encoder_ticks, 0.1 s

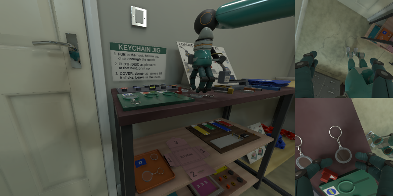R joints 128 135 -107 127 97 -86 -115, 294 -486 24, 0 0 -100, -66 75 0, 49, tips 0 -34 130, 12 33 132, -12 32 131. L joints 159 86 -94 111 -50 105 -29, 373 231 271, 0 0 -100, 0 -100 0, 126, tips 0 75 145, 12 -74 147, -12 -74 147. Torso joints 399. Base. Head -46 15. Camera 163 -67 97, 67 -69 -25, -72 -70 0
3501,3580,829,3490,3151,1074,744,49,0,-34,130,12,33,132,-12,32,131,3852,3023,982,3315,1484,3239,1716,126,0,75,145,12,-74,147,-12,-74,147,399,0,0,2048,1527,2214

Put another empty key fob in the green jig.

3499,3579,827,3493,3148,1079,747,49,0,-34,131,12,32,132,-12,32,131,3852,3023,982,3316,1484,3239,1716,126,0,75,145,12,-74,147,-12,-74,147,399,0,0,2048,1529,2214
